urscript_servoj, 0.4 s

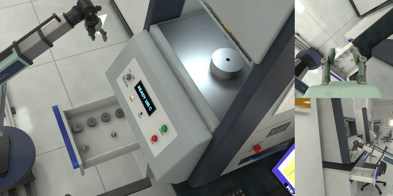R joints -18 116 106 106 2 -102 130, 673 212 399, 21 10 -97, 91 -37 16, 51. Torso joints 410. Base. Camera 623 -1100 1712, 14 56 -81, 98 -16 6
servoj([-0.3185, 2.0225, 0.106, 0.106, 0.0276, -1.7854, 2.2671])
rq_move(119)
set_torso([0.410])
set_base([0.000, 0.000, 0.0000])

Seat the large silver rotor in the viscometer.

servoj([-0.2210, 1.9790, 0.044, 0.044, -0.1126, -1.5007, 1.9788])
rq_move(182)
set_base([0.000, 0.000, 0.0001])
